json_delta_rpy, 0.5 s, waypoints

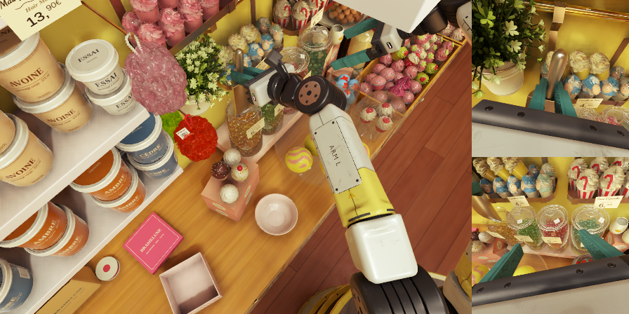R 511 -639 358, 75 2 -67, 3 -100 0, 110. L 719 -443 379, 85 -34 -40, -41 -91 -9, 16. Camera 448 10 934, 28 -38 -88, -89 -44 -9

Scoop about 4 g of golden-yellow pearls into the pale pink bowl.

{"right": {"position": {"x": -0.6, "y": -0.1, "z": 0.2}}, "left": {"position": {"x": -3.7, "y": 6.7, "z": -17.3}, "rotation": {"roll": -5.8, "pitch": -7.5, "yaw": 0.0}, "grip": 0.00}}
